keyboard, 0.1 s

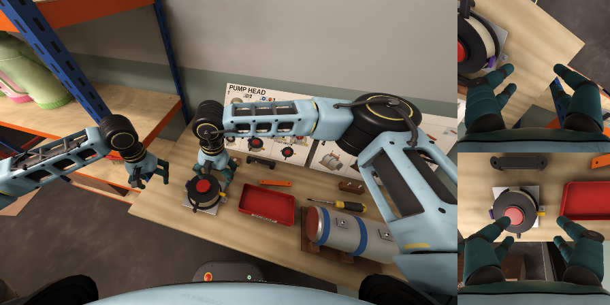R -41 432 262, 0 100 1, 96 1 -29, 69, tips 19 -42 131, 19 43 131, -19 43 131, -19 -43 131. L -258 472 268, 0 100 1, -97 0 -23, 59, tips 19 38 131, 19 -38 131, -19 -38 131, -19 38 131. Base. Camera 597, 0 77 63, 100 0 0

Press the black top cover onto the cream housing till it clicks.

R> d19 f1 s2
